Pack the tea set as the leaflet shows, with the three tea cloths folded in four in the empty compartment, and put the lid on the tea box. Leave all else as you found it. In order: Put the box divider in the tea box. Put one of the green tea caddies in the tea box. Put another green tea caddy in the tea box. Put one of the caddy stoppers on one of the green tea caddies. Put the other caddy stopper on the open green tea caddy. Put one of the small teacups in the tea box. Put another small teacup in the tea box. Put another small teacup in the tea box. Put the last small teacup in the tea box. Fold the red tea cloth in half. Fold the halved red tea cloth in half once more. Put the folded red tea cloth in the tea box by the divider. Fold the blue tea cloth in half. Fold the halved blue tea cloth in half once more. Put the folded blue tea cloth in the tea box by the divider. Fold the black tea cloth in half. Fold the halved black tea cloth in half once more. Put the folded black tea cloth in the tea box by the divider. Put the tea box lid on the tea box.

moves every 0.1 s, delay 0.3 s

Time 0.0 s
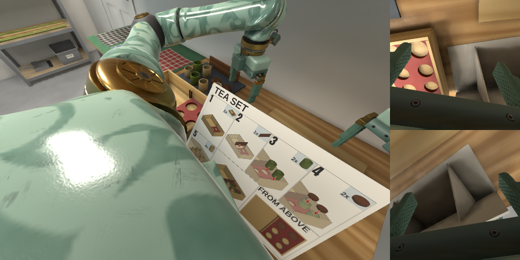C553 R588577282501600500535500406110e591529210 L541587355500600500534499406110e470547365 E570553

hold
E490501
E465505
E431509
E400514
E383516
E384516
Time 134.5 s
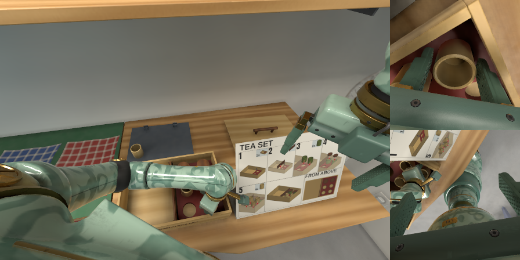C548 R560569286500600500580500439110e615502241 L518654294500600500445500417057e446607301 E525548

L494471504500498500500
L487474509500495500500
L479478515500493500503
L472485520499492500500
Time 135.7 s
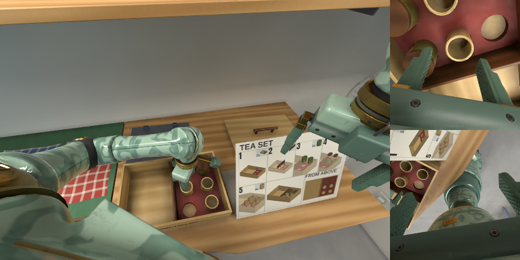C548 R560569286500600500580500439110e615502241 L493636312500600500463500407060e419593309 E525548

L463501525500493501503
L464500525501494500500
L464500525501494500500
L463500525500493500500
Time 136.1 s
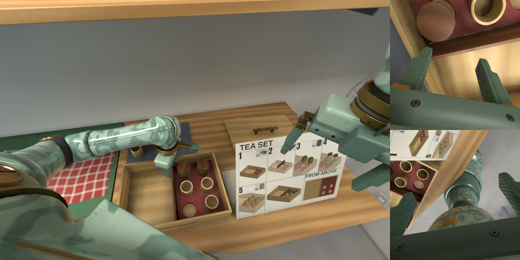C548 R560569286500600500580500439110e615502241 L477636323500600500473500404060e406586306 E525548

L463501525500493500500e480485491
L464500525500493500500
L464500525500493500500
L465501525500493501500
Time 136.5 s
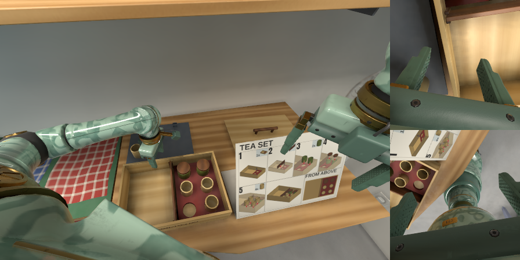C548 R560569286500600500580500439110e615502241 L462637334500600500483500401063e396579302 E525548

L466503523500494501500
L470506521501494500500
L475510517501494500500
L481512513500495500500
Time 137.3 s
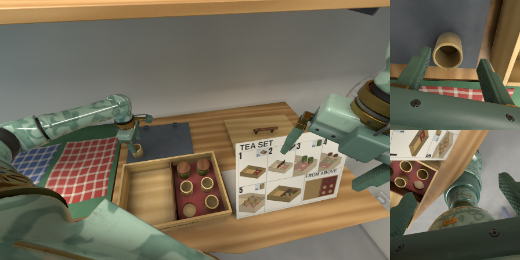C548 R560569286500600500580500439110e615502241 L438642352501600500500500400063e390573299 E525548

L500500500
hold
L500500499
hold
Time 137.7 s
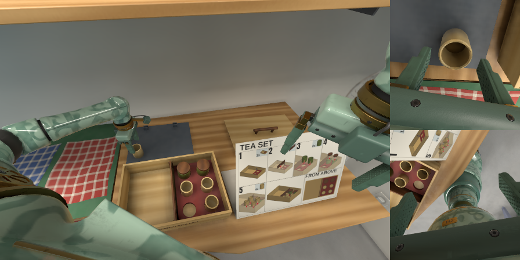C548 R560569286500600500580500439110e615502241 L435644353500600500502500400063e390574299 E525548

L500501500
L500503499
L500507499
L499510499
L499513499499500500500
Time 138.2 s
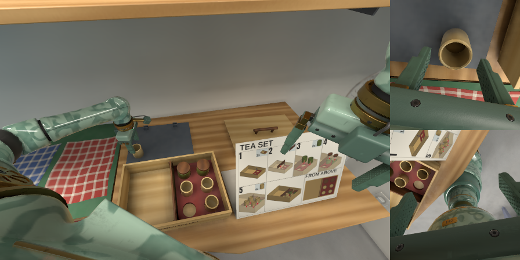C548 R560569286500600500580500439110e615502241 L436645353500600500502500400063e390574299 E525548

L500515499
L500514499
L500512499
L500508499
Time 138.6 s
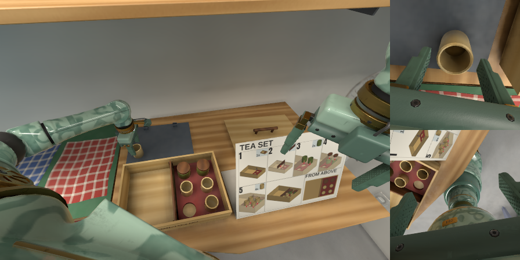C548 R560569286500600500580500439110e615502241 L435650353500600499502499400063e392577298 E525548

L500505500
L500502500
hold
hold
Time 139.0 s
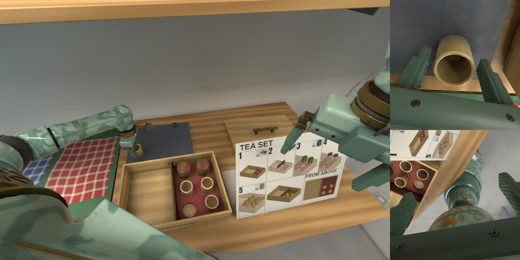C548 R560569286500600500580500439110e615502241 L435654353500600499502499400063e393579298 E525548

hold
L500499500500500500493
hold
L500500500500500500493
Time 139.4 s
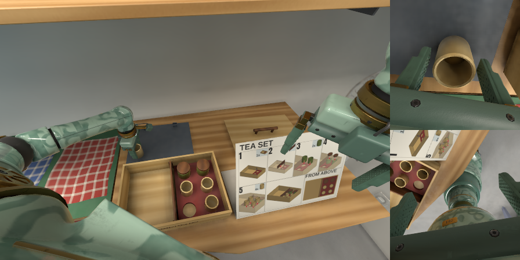C548 R560569286500600500580500439110e615502241 L435655353500600499502499400063e393579298 E525548

hold
L500500499500500500493
hold
L500499500500500500493
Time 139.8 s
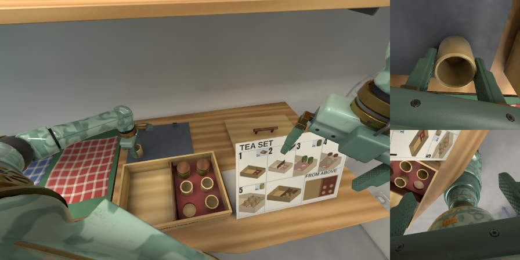C548 R560569286500600500580500439110e615502241 L435655353500600499502499400049e393579298 E525548

L500499500500500500504
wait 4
L499496500
L500492500
L500486500
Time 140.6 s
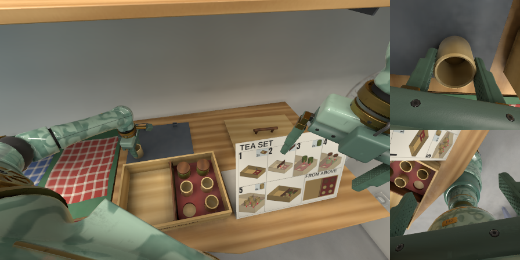C548 R560569286500600500580500439110e615502241 L435655353500600499502499400047e393579298 E525548

L500480499
L501472499500501499500
L503467498501502499500
L505464495501503500500e492483501
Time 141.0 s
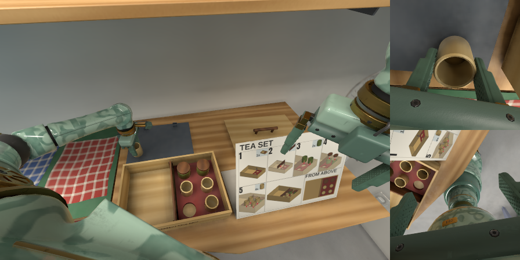C548 R560569286500600500580500439110e615502241 L435649353500600499502499400047e391576298 E525548

L509465491500504500500
L515472485499505500500
L521480480500506500500
L527489474500508500500
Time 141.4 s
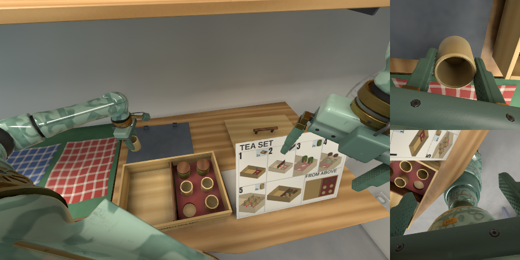C548 R560569286500600500580500439110e615502241 L438635350500600501498501400047e387568299 E525548

L531496469500509500500
L533499467499508500500
L533500467499508500500
L533500467500509499500
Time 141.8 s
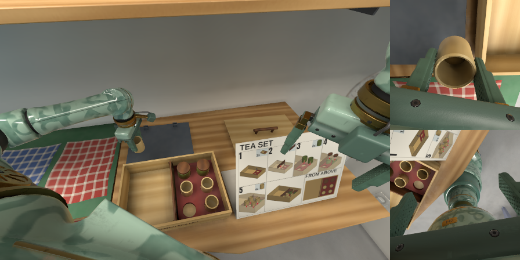C548 R560569286500600500580500439110e615502241 L448629340500600501487501401047e388568300 E525548

L533500467500509499500
L534500467499508500500
L534499467499508500500e525524508
L534499467500508500500
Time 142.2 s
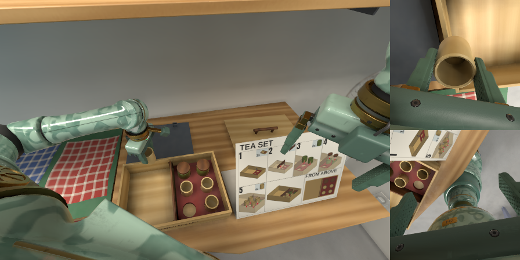C548 R560569286500600500580500439110e615502241 L462629326501600501475501403047e393575302 E525548

L533500467500508500500
L533500467500509500500
L533500467500509499500
L533501468500508499500
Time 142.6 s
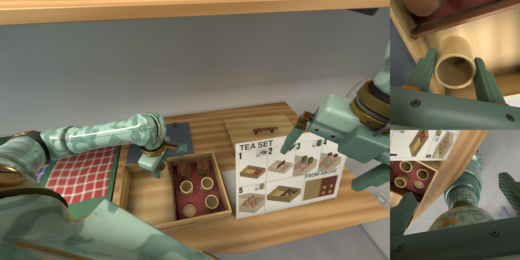C548 R560569286500600500580500439110e615502241 L476630312500600500464500407047e405584306 E525548

L531503469499508500500e538518507
L527508472499508500500e534519500
L523514477500507500500e527520493
L516520483500505500500
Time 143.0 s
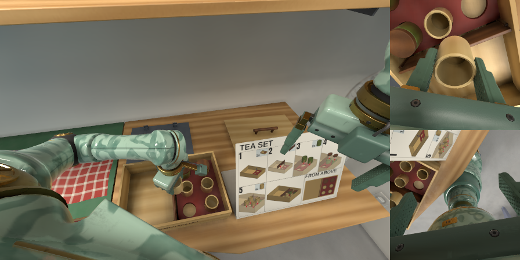C548 R560569286500600500580500439110e615502241 L490630299500600500453500412047e420592310 E525548

L510524489500503500500
L505525494500502499500
L502524496
L500521498500501500500
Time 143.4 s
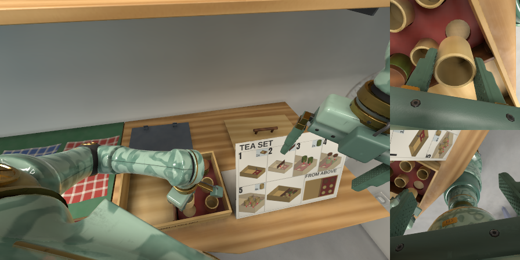C548 R560569286500600500580500439110e615502241 L497638292500600500446500416047e428600306 E525548

L500517499e497509487
L500512500
L500507500
L500503500
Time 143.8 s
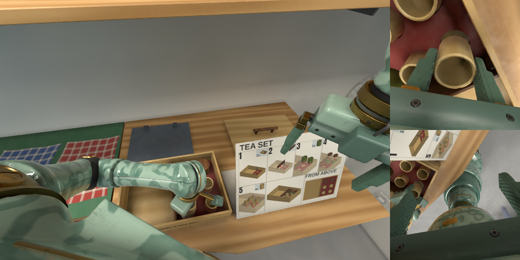C548 R560569286500600500580500439110e615502241 L498647291500600500444500417047e427605299 E525548

hold
hold
hold
L499501500
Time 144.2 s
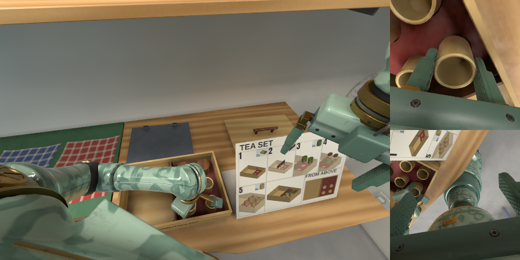C548 R560569286500600500580500439110e615502241 L498649291500600500445500417047e426605297 E525548

L499503499
L500504499
L500504499
L500504500
L500505500
L500505500
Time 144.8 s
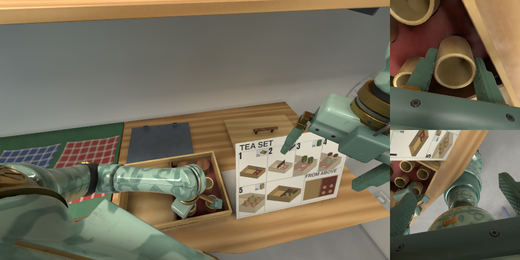C548 R560569286500600500580500439110e615502241 L498651290500600500445500417047e426606297 E525548

L500505499
L499505500
L499505500
L500503500
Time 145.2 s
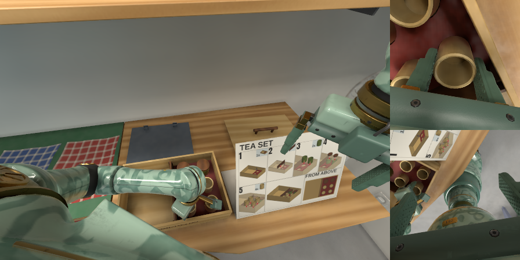C548 R560569286500600500580500439110e615502241 L498653291500600500445500417047e426606296 E525548

L500502499
hold
hold
L500500500
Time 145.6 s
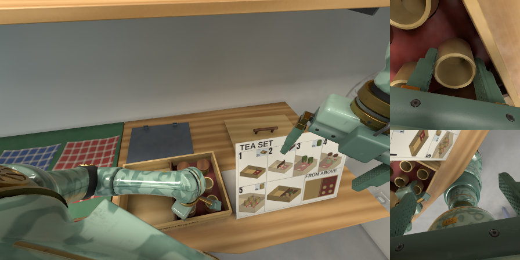C548 R560569286500600500580500439110e615502241 L498655291500600500445500417047e426607295 E525548

hold
L500500500500500500510
L500500500500500500509
hold
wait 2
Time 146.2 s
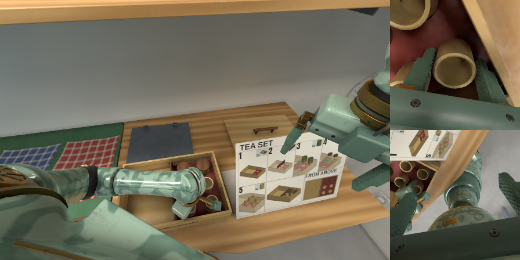C548 R560569286500600500580500439110e615502241 L498655291500600500445500417056e426607295 E525548

hold
L500497500
L500493500
L500488500
L500483499
L500478500
L500475500
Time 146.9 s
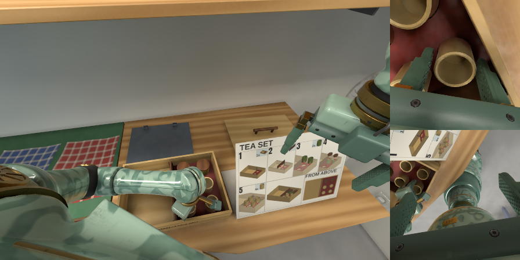C548 R560569286500600500580500439110e615502241 L498653291500600500445500417056e426606296 E525548

L500473500e506492514
L500471500
L501467500500500500500
L501465500
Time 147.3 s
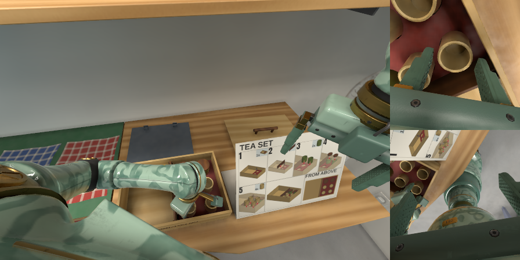C548 R560569286500600500580500439110e615502241 L498644290500600500444500417056e428603302 E525548

L501466500e511469534
L500469500e510468531
L500477500e508476522
L500486499
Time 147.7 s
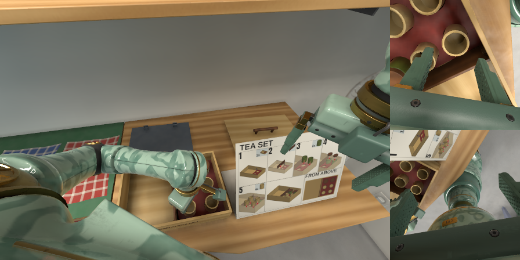C548 R560569286500600500580500439110e615502241 L498630290501600500444501417056e432593314 E525548

L500493499
hold
hold
L500500500
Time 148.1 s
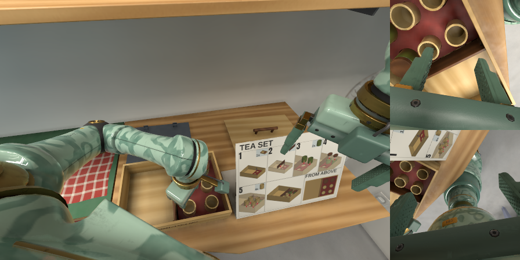C548 R560569286500600500580500439110e615502241 L498622290500600500444500417056e435586320 E525548

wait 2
R501501499 L500499501500498499500
R503502499500500500497 L500498502500496499500
R506504498500499500500 L500496503500493500500
R509505497500498500496 L499495505500490500500
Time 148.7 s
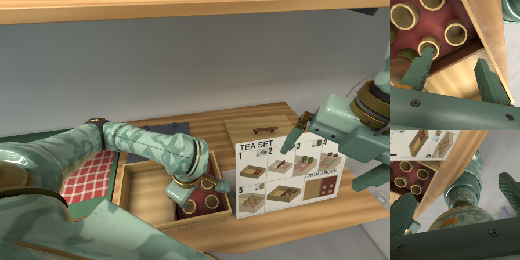C548 R560569286500600500580500439110e615502241 L498621291500600500445500417056e434586320 E525548

R511507496 L499494506500487500500
R512508496500499500497 L499493507500485500500
R513509496500498500500 L499492508500484500500
R514509496500498500497 L499492508500484500500
